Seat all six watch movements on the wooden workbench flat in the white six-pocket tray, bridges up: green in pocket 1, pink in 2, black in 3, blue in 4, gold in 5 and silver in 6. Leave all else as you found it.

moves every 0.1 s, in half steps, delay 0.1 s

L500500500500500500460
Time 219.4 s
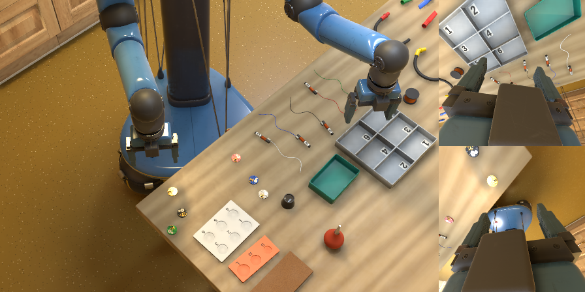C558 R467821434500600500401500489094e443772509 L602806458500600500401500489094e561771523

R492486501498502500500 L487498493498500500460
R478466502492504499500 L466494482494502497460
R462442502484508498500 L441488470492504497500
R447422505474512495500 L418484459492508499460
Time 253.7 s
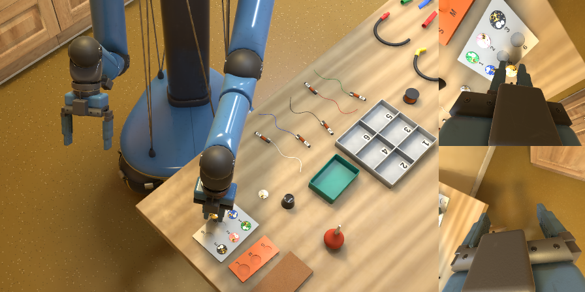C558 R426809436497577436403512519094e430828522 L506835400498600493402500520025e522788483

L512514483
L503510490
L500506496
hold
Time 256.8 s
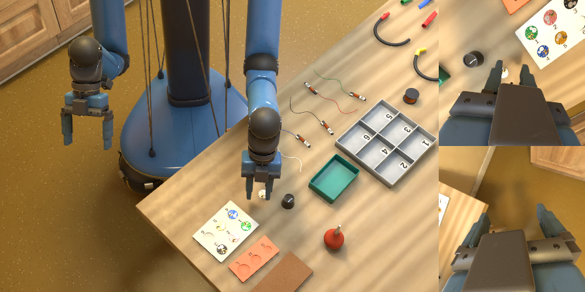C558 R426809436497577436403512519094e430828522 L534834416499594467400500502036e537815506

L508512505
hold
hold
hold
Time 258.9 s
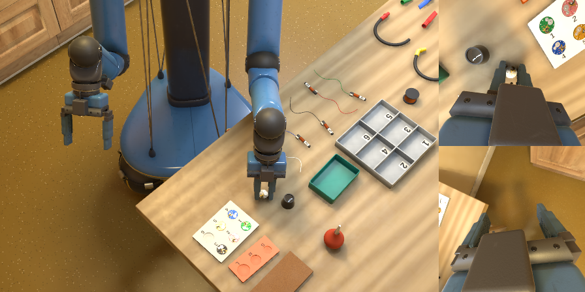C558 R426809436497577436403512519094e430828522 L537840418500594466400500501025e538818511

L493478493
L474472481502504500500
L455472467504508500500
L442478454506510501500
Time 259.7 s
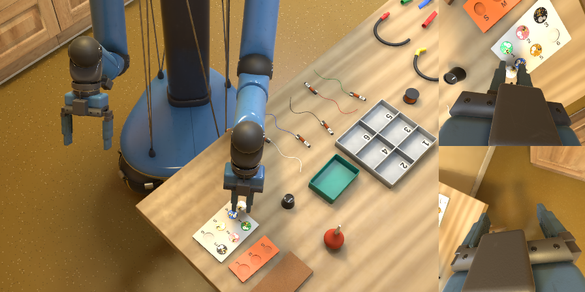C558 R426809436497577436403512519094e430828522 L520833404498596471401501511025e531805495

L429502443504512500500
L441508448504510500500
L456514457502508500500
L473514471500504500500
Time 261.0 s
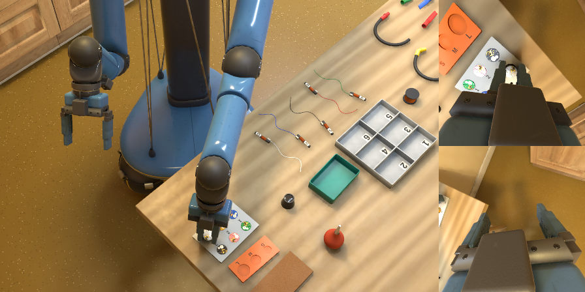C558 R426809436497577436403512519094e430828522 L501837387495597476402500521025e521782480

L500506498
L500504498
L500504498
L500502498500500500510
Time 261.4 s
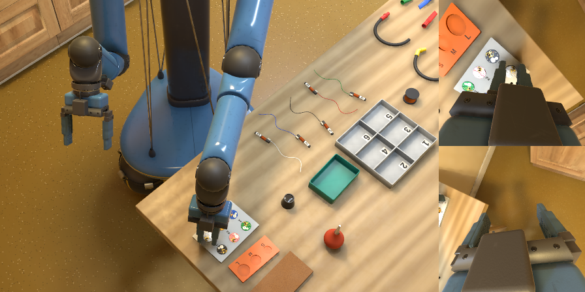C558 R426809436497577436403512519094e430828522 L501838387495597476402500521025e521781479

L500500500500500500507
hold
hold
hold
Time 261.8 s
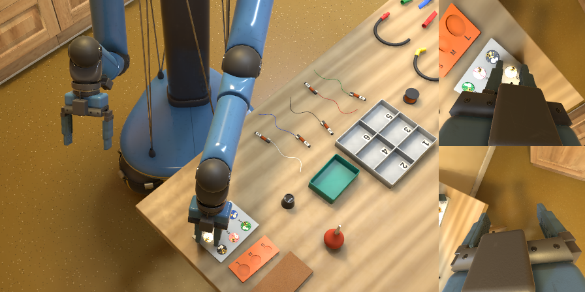C558 R426809436497577436403512519094e430828522 L501839387495597476402500521035e521780479

hold
hold
hold
L500488500500500500540
L504472504500498500540
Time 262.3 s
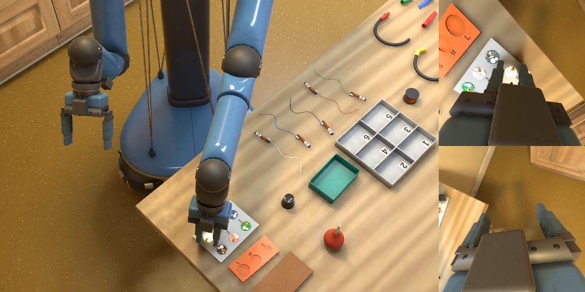C558 R426809436497577436403512519094e430828522 L501838387495597476402500521032e521780479

L515448516500496500540
L527434529500496500540
L540434542500494500540
L549442551502494500540
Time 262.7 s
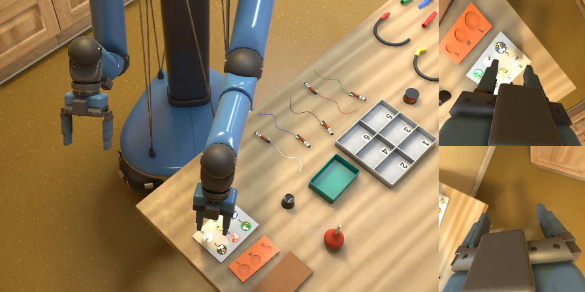C558 R426809436497577436403512519094e430828522 L505827391496597475402500518059e523786481

L544458547502496500528
L533472533
L516486518
hold
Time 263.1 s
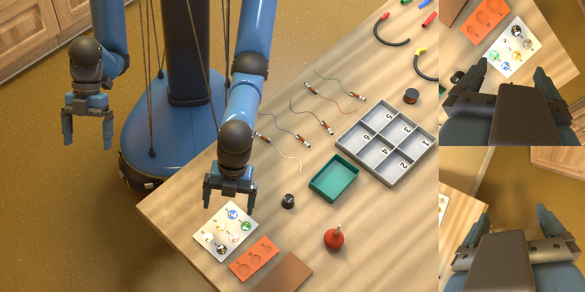C558 R426809436497577436403512519094e430828522 L514818400496597476401500516094e527794486

hold
hold
hold
hold
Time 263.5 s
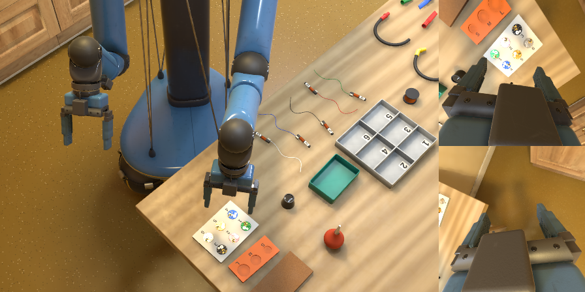C558 R426809436497577436403512519094e430828522 L514818400496597476401500516094e527794486

hold
hold
hold
hold
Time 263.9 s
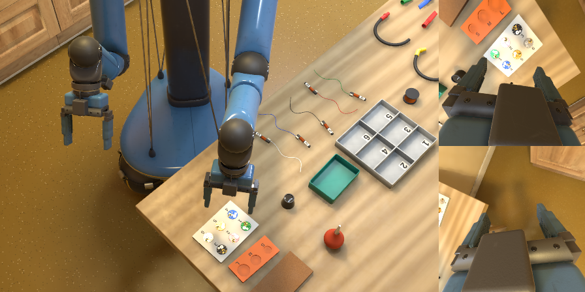C558 R426809436497577436403512519094e430828522 L514818400496597476401500516094e527794486

hold
hold
hold
hold
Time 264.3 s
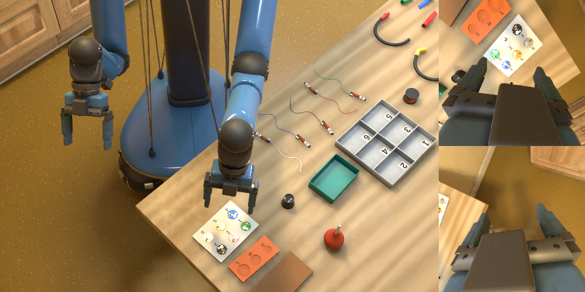C558 R426809436497577436403512519094e430828522 L514818400496597476401500516094e527794486

done
